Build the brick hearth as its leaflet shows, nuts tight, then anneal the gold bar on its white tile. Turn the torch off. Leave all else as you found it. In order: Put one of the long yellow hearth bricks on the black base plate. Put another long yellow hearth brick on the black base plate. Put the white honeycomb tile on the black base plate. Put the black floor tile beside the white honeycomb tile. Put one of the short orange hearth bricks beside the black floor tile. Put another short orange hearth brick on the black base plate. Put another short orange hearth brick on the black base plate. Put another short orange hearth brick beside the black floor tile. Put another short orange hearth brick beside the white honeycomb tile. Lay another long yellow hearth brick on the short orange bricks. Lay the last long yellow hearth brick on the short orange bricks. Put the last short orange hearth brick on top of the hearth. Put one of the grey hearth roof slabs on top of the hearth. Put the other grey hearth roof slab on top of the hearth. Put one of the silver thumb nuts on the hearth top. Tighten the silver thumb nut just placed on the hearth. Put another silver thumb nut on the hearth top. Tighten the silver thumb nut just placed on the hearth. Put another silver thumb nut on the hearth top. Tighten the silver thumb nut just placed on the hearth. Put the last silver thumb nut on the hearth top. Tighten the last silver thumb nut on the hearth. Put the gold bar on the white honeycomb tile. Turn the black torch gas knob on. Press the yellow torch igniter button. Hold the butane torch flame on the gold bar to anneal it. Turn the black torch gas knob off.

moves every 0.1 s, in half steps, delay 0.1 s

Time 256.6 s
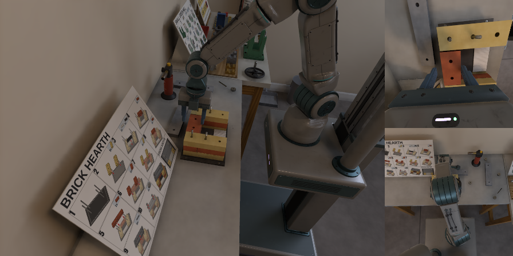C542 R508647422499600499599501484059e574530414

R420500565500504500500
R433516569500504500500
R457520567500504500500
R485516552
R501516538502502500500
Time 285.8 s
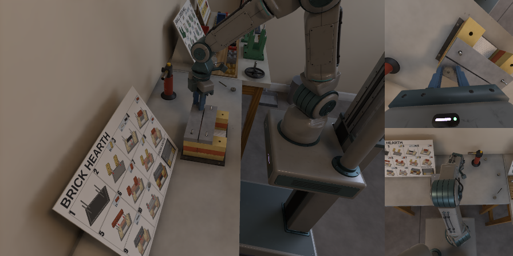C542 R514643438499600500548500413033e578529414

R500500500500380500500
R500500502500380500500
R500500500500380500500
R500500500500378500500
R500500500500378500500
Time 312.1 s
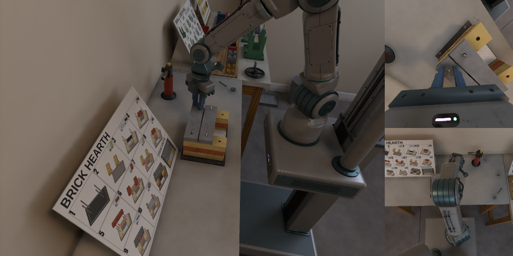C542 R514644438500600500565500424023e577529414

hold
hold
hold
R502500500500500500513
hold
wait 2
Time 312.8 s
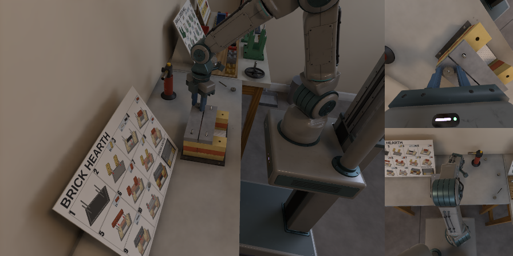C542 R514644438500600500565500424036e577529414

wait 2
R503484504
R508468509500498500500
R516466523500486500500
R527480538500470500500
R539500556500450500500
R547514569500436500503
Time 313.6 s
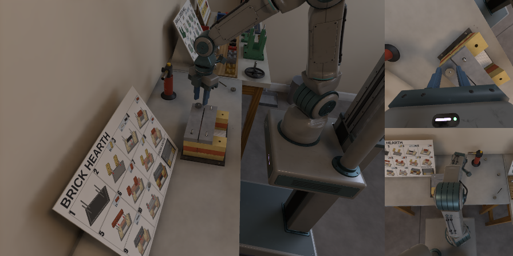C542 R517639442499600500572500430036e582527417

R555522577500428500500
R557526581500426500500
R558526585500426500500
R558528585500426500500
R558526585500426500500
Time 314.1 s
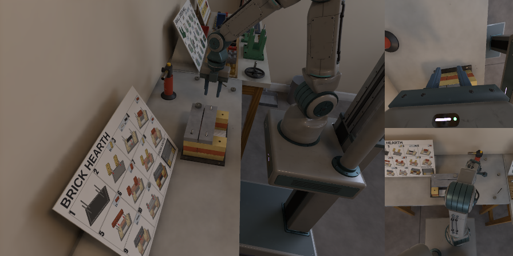C542 R530644461499600500598501482039e585526426

R560526583500426500503
R558526585502426500500
R558528585502424500500
R558528585500424500500
R558526583500426500500
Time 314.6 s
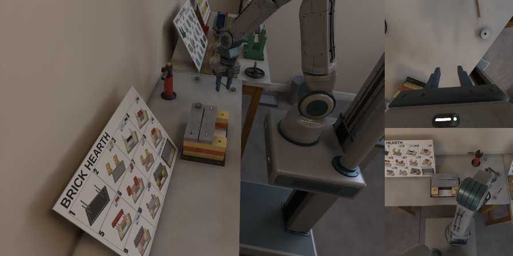C542 R544651483499600500589501545042e583527437

R558524583500426500500
R555524579502428500500
R547522567500434500503
R533520549500444500500
R525520534500466500500
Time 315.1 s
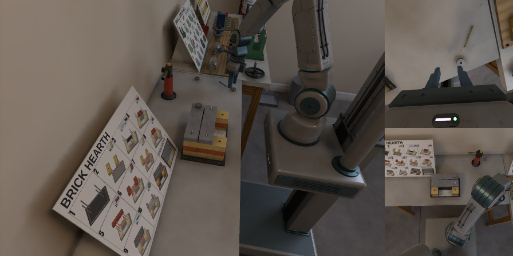C542 R557657501500600499551501586042e583531452

R517522525
R509516515
hold
R502500500
hold
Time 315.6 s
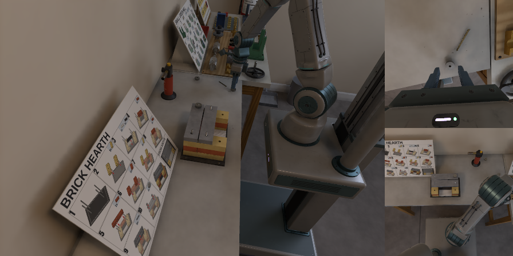C542 R562661509500600499533501595045e583533458

hold
hold
R498510502
R499520504
R499528504502498500500
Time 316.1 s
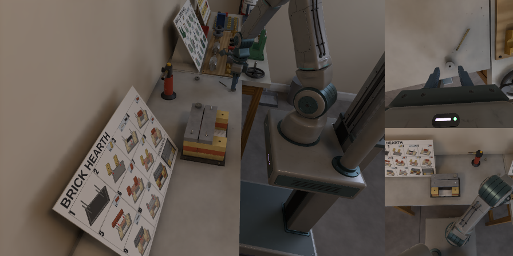C542 R562663509500600499533501594045e582534459

R501528504
R500526502
R498522502
R498514500
hold
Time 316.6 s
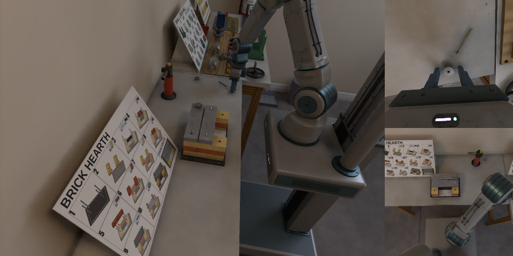C542 R561669510500600500532500595045e580537463

hold
R500498500500500500460
R500500500500500500460
R500500500500500500460
R500500500500500500490
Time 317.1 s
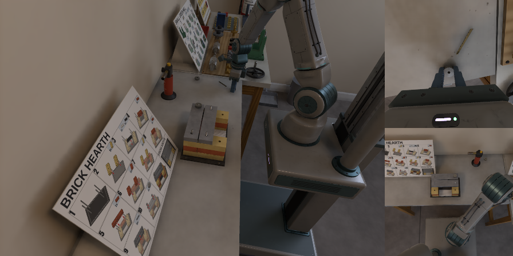C542 R561669509500600500532500595023e579537463

R500500500500500500490
R500500500500500500490
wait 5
R497484492
R493468485500496500500
R486462470500474500500
R480470459500448500500
R472474444500430500500
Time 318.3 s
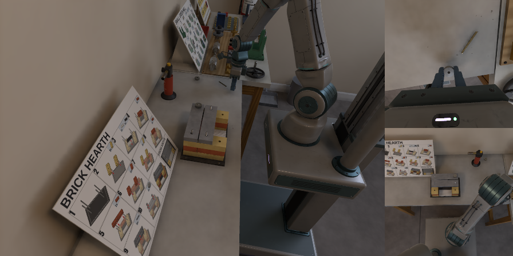C542 R560664505500600500521500598023e581534459

R467472433500422500500
R464468425498420500500
R464468425498420500500
R464468427500422500500
R464468427500422500500
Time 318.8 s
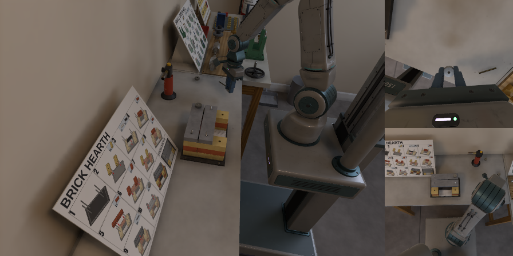C542 R551656488500600500455500589023e588528449

R464468427500422500500
R462468428500420500500
R464468427498420500500
R464468427498420500500
R464468427498422500500
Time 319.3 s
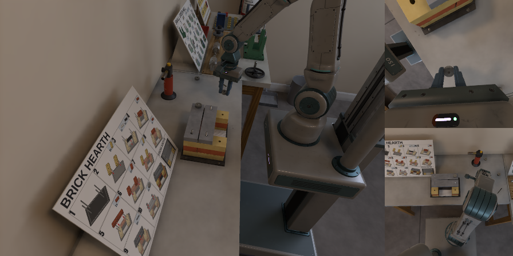C542 R543648470500600500408500540023e593525439

R464468425500422500500
R464468425500422500500
R464468427500420500500
R463468430498420500500
R463468430498422500500
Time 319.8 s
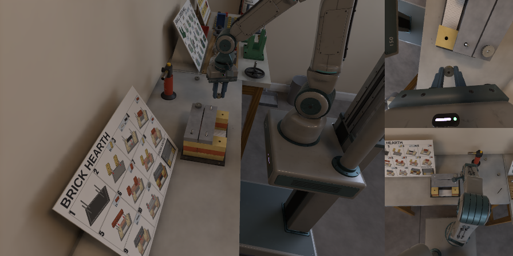C542 R534640451500600500404500472023e597523432

R468472437498424500500
R474480446500432500500
R481498461500454500500
R485514472500478500500
hold
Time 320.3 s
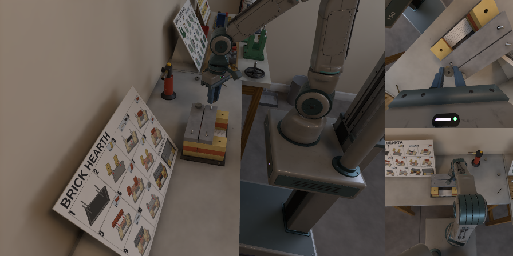C542 R527636437500600500432500426023e597523430

R499506496
R502500500
R500500500
hold
hold
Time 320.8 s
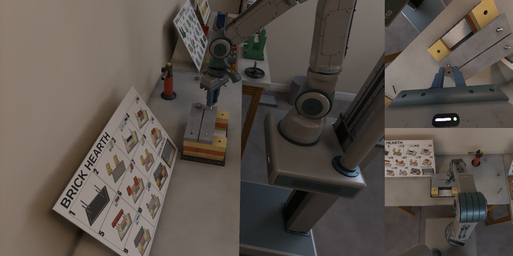C542 R526637436500600500433500426023e595523430

R500504500
R498508500
R498512500
R498512500
R500514500
R500514500
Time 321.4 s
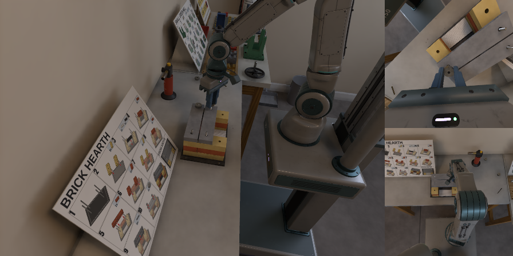C542 R526639436500600500433500426023e593524431

R500518500
R500522500
hold
R498514500
hold
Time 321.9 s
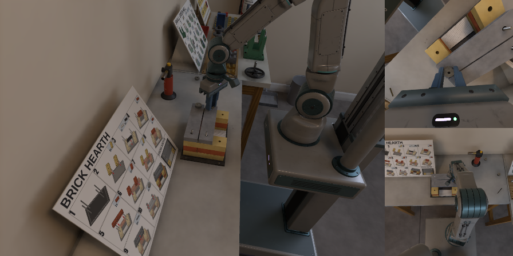C542 R526642436500600500433500426023e591524432

hold
R498498500500546502500
R498498500500594502500
R498498500500620502500
R498498500500622502500
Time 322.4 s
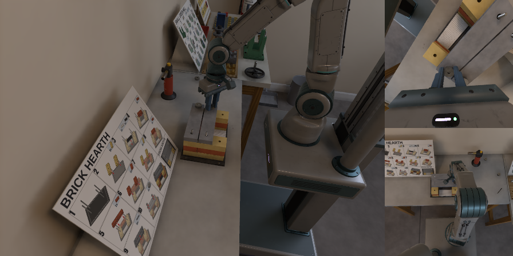C542 R526643436500600500414500449023e591524432

R498498500500620502500
R498498500500620502500
R498498500500620502500
R498498500500622502500
R500498500500622502500
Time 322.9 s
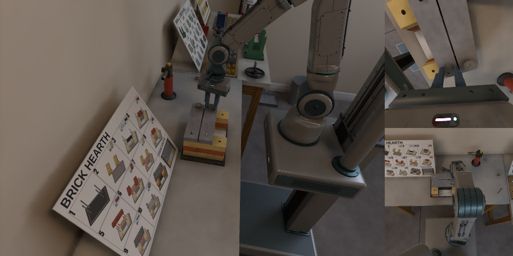C542 R526643436500600500413500549023e591524430

R500498500500622500500
R500498500500620500500
R500498500500620500500
R500498500500620500500
R500498498500622500500
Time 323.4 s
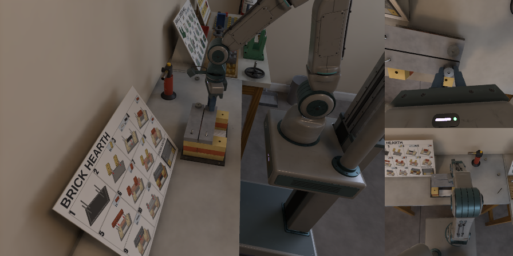C542 R526643436499600500498500600023e590524428

R500496498500622500500
R500496498500620500500
R500496498500620500500
R500496498500620500500
R500496498500622500500
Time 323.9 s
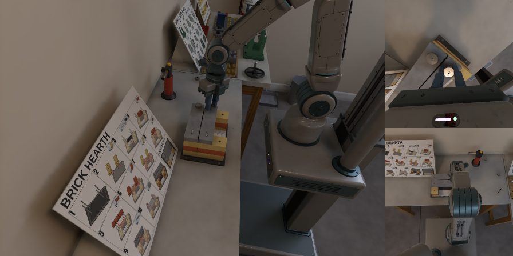C542 R526643437500600500586500551023e590524426

R500496498500622500500
R500496498500620500500
R497496496500620500500
R497496496500622502500
R497496496500622502500
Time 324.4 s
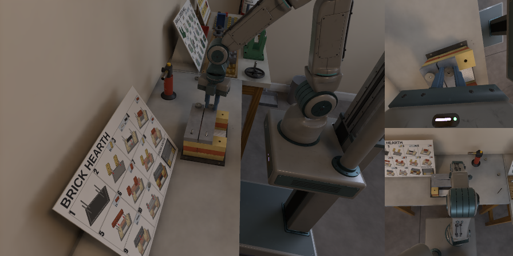C542 R526643437500600500587500452023e590524424

R497496496500620502500
R498496498500612500510
R498496498500574500500
R500498500500532500500
hold
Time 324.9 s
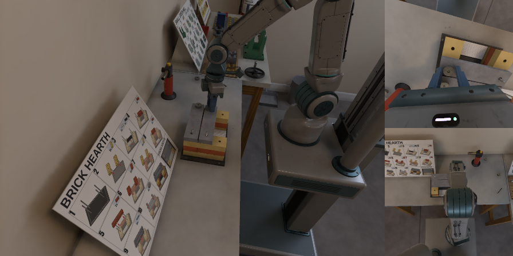C542 R526643436500600500516500401033e590524423

R500500500500492502500
R500502500500452500500
R500500500500410500500
R500500500500386500500
R500500500500380500500
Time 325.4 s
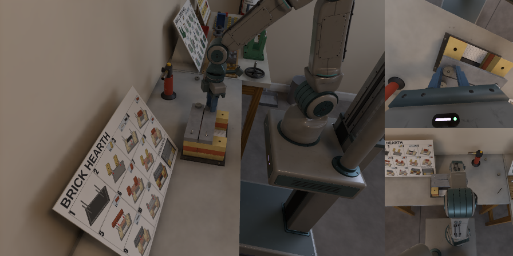C542 R526643436500600500539500408033e590524423

R502500500500378500500
R500500500500378500500
R500500500500380500500
R500500500500380500500
R500500502500380500500
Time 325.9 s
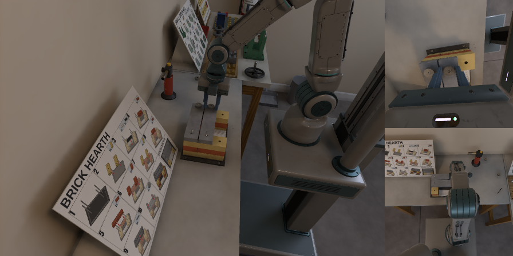C542 R526643436499600500599501488033e590524425

R500500502500380500500
R500500500500380500500
R500500500500378500500
R500500500502378500500
R500500500502380500500
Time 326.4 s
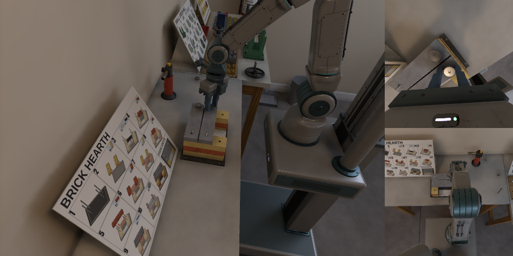C542 R526643436499600500561501580033e591524427

R500500500500380500500
R500500500500380500500
R500500502500378500500
R500500500500378500500
R500500500500380500500
